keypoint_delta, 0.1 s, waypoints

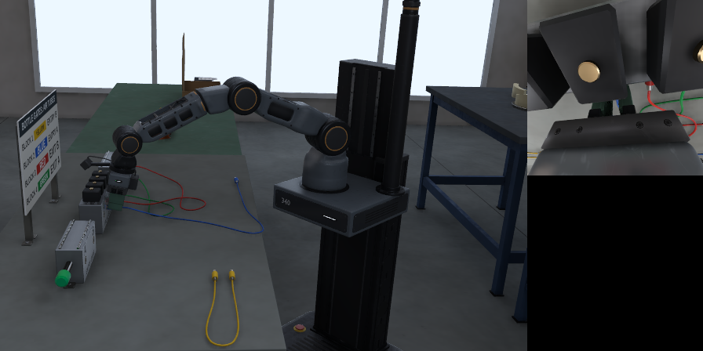R -386 644 1625, -19 98 -1, -8 -1 100, 13. Base. Camera 699, 1 32 95, 100 -4 0

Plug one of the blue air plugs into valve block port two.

R485500501497500510499500486 B500500500
